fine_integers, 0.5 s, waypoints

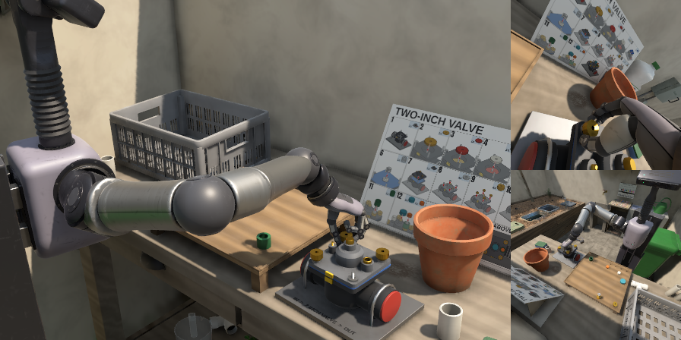R 516 -319 119, 0 0 -100, 93 -37 0, 21, tips 13 22 104, 20 56 106, 5 56 106, -8 33 55. Base. Camera -179 -1133 768, 47 78 -42, 85 -53 -4
51562,-31923,11898,-26002,-17605,-57,2142,1268,2200,10450,1984,5636,10560,533,5568,10573,-806,3329,5502,0,0,0

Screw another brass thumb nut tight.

51659,-31843,11896,-31357,-2086,-11,308,1467,4277,9805,1817,4392,10217,437,4519,10109,-806,3330,5173,-4,2,-4
